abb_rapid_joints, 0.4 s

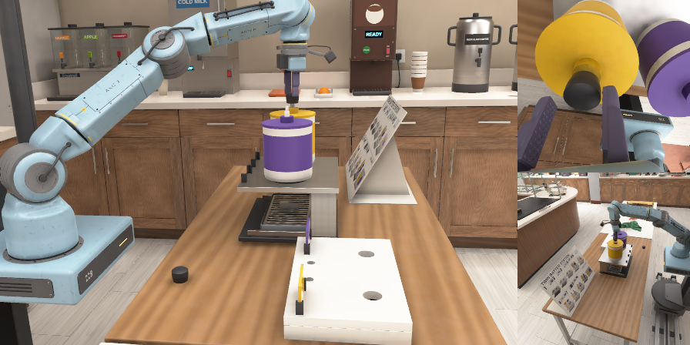R joints -49 52 -56 41 -2 126 127, 598 333 337, -1 0 -100, 40 -92 -1, 48. Torso joints 477. Base. Camera 693 -954 477, -14 95 -26, 99 14 -3
MoveAbsJ [-48.6,51.7,-56.4,41.2,-2.3,125.6,126.8], vmax, fine, tool0;
g_MoveTo 47.6;
Set_torso [476.9];
Set_base [0.0,0.0,0.0];

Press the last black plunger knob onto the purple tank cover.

MoveAbsJ [-53.2,44.4,-57.7,54.1,-4.0,119.9,122.4], vmax, fine, tool0;
Set_base [-0.1,0.2,0.0];
